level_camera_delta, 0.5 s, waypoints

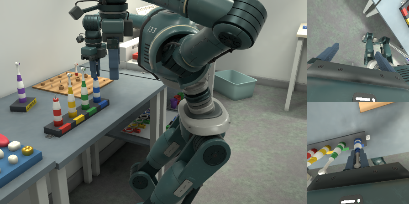R -232 433 1262, 0 100 0, 44 0 90, 13. L -92 243 767, 0 100 0, -8 0 100, 110. Base. Camera 1381, 1 40 92, 100 -1 0

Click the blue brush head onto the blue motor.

R500503500500501500510 L500500500 B500500500
